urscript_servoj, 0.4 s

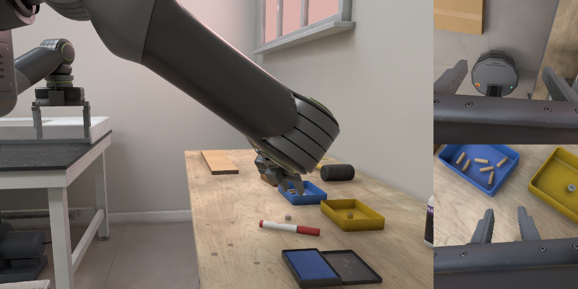R joints -5 55 89 21 -59 -123, 457 -650 69, 43 -49 -76, -75 -67 0, 34. L joints 59 -21 60 -6 -116 28, 590 -63 201, 0 0 -100, 0 -100 0, 110. Torso joints 869. Camera -400 -360 337, 98 -11 -17, -11 -99 0
servoj([-0.0833, 0.9550, 1.5601, 0.3719, -1.0341, -2.1415]) # right
rq_move(176) # right
servoj([1.0278, -0.3747, 1.0437, -0.1017, -2.0246, 0.4833]) # left
rq_move(0) # left
set_torso([0.869])

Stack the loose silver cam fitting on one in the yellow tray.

servoj([-0.1916, 0.8859, 1.6250, 0.2788, -1.0092, -2.0605]) # right
servoj([1.0292, -0.3744, 1.0405, -0.1009, -2.0219, 0.4839]) # left
